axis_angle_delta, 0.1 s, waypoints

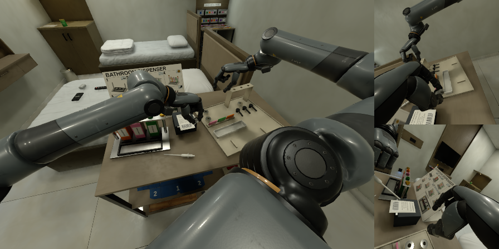R 432 -502 242, 16 30 -94, 82 48 29, 19, tips 17 22 124, 26 72 125, 6 44 75, -13 40 67. L 353 -278 228, -22 -21 -95, -2 98 -21, 0, tips 15 -34 123, 24 -56 125, 6 -44 64, -13 -42 57. Base. Head -38 48. Camera 112 -49 564, 53 -41 -74, -62 -79 0

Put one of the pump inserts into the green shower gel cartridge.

right position: 0.0 0.1 0.0; rotation: 0.21 0.18 -0.96 0.4; gripper: 1.9; thumb: 0.0 0.0 0.0; index: 0.0 0.0 0.0; middle: 0.0 0.1 -0.1; ring: 0.0 0.0 0.0
left position: 1.9 1.0 5.3; rotation: 0.17 0.85 0.50 12.9; gripper: 0.0; thumb: 0.3 -1.4 -0.4; index: -0.1 1.4 -0.6; middle: 0.0 -0.1 -0.1; ring: 0.0 -0.1 -0.1
base: 0.0 0.0 0.0
head: 0.6 0.0
